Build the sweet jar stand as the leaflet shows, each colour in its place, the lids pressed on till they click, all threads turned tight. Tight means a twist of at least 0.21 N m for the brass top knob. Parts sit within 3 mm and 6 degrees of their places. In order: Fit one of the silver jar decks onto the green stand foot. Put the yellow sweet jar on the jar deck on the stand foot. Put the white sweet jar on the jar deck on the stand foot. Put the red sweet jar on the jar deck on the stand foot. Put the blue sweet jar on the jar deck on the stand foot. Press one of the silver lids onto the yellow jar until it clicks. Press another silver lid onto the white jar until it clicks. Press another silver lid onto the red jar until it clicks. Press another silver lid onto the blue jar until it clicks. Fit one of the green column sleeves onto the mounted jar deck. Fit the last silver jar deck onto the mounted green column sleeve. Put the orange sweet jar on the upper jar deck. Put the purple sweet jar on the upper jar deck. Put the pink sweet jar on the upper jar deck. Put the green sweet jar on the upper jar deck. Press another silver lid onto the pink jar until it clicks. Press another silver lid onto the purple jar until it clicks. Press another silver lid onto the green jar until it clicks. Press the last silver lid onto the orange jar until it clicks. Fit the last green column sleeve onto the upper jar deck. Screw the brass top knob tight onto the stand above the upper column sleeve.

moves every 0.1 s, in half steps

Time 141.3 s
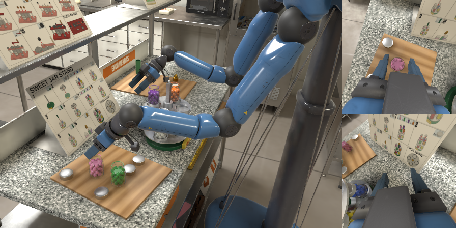C531 R464659574433564464452500588062e580643587 L440668466440577523535500594055e553636468

hold
hold
hold
L500514500
L498528500
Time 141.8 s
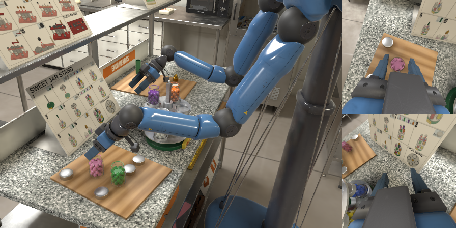C531 R464659574433564464452500588062e580643587 L440671466440577523535500594055e553636468

L500530500
L500524500
L500514500
hold
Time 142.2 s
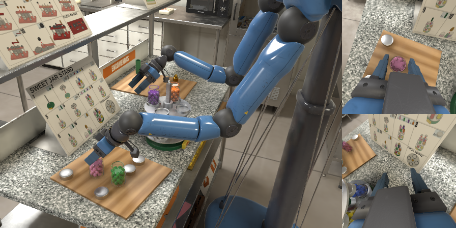C531 R464659574433564464452500588062e580643587 L439675466440577523535500594055e553636468

hold
L502498502500500500460
L502500502500500500460
L500500500500500500460
hold
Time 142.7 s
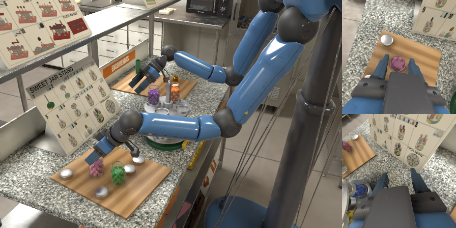C531 R464659574433564464452500588062e580643587 L440675466440577523535500594049e553637468

hold
L500500500500500500460
L500500500500500500490
L500500500500500500490
L500496500500500500490
L500482500
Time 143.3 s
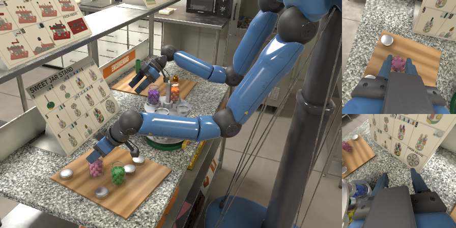C531 R464659574433564464452500588062e580643587 L440675466440577523535500594038e553636468

L502464502
L510448510
L523442519500504500500
L539442534500506500500
